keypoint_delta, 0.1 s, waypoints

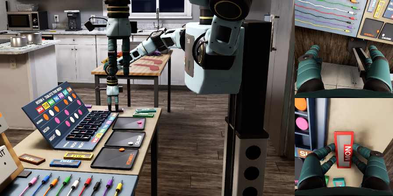R -186 555 1812, 0 100 0, -9 0 100, 36, tips 19 -25 130, 19 26 131, -19 26 131, -19 -26 131. L -77 172 964, 0 100 0, -4 0 100, 112, tips 19 66 131, 19 -66 131, -19 -66 131, -19 66 131. Base. Camera 572, 0 26 96, 100 1 0

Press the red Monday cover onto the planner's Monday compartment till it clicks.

R494471474498499515501499485t500511497i500481494m500482495r500518495 L501500500499499499499500499 B500500500
